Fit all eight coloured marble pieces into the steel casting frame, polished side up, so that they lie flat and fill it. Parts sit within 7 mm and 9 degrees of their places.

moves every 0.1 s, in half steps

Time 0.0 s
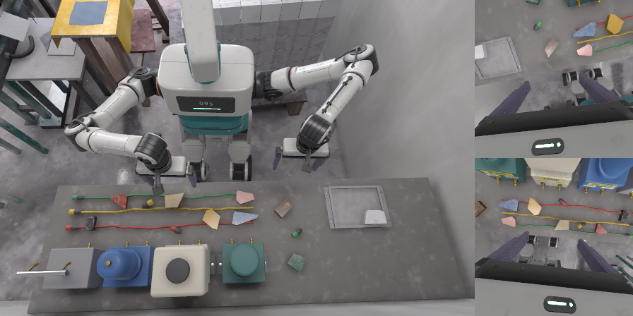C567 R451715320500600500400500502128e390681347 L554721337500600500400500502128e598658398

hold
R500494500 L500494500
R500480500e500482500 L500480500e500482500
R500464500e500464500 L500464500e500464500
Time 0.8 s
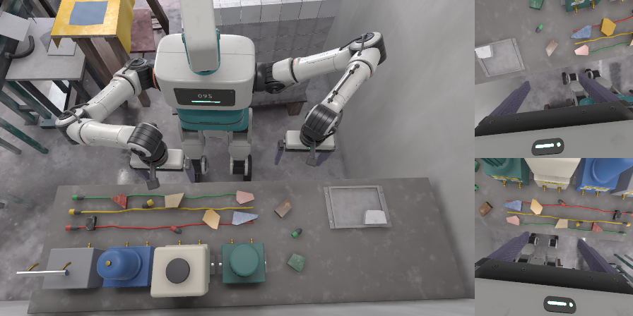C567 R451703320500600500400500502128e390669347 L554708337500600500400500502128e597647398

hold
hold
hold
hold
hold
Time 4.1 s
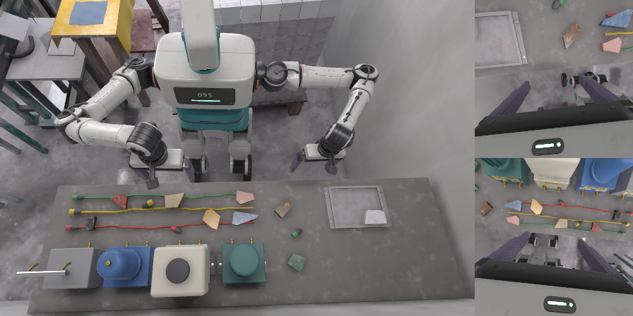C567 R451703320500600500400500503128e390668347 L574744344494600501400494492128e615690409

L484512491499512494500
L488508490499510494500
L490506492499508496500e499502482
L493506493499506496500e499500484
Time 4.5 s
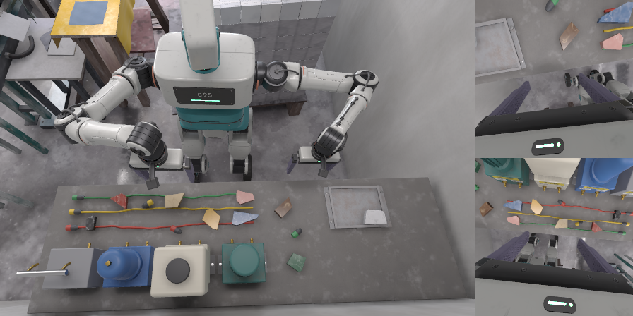C567 R451702320500600500400500502128e390668347 L571746343498600500400498500128e615692404

Re498500502 L495504495499506496500e498494488
L497502496499504496500
hold
hold
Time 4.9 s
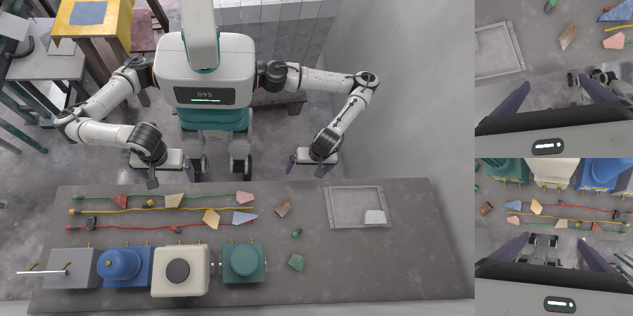C567 R451702320500600500400500503128e390668347 L570747342500600500400500502128e614692402

hold
B500500497
B500500485
B500500469
L497500496 B500500453
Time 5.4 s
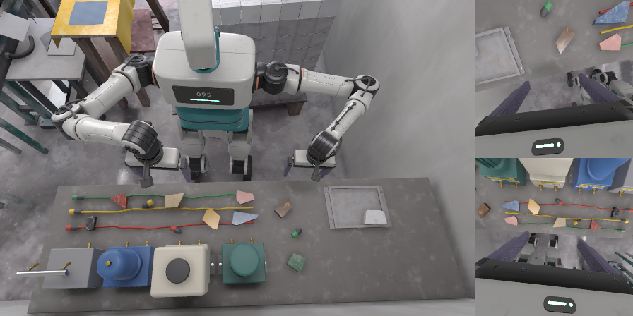C567 R447702321500600500400500507128e386668351 L567747338500600500400500507128e613692396

R496500501 B500500442
L498500498 B500500436
L498500500500502500500 B500500435
B500500439
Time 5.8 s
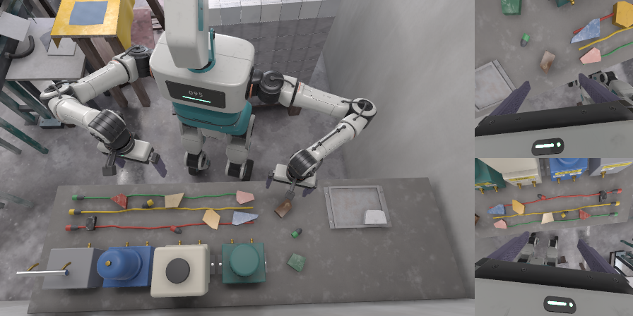C567 R427702329500600500403500526128e373668370 L548747322500600500403500526128e605692370

B500500449
B500500462
R502500500 L502500502 B500500478
hold
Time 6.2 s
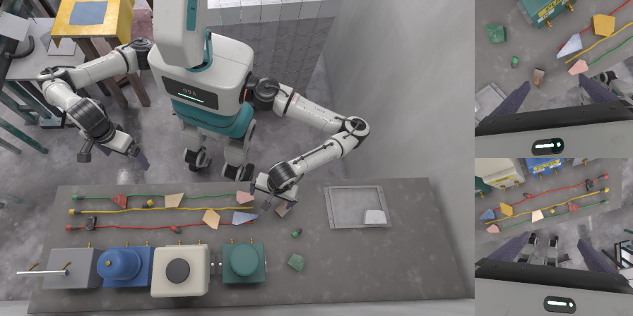C567 R415702336500600500407500537128e367668383 L534747315500600500407500538128e597692355

L504500501500498500500
R502500500 L502500500
hold
hold
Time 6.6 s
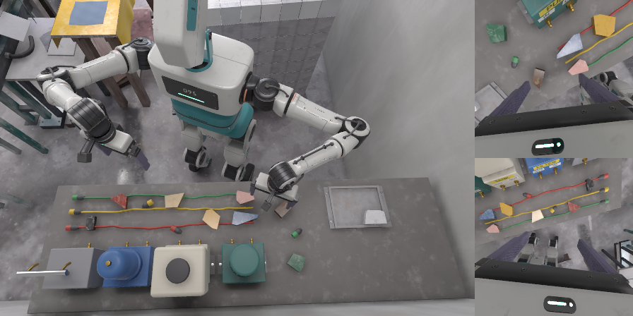C567 R416702336500600500407500537128e367668383 L535747315500600500407500537128e597692355

hold
hold
R495500507 L494500501500500500460
R487500519e483490519 L482500501500500500460
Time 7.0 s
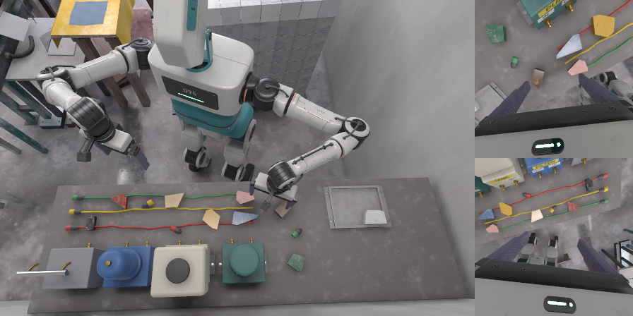C567 R415702337500600500407500537128e367668383 L534747315500600500407500537128e597692355

R472500546e463474550 L456500502500500500460
R457500573e444464582 L429500503500500500467
R443500594e438460610 L405498506
R437498606e440466623 L389498507
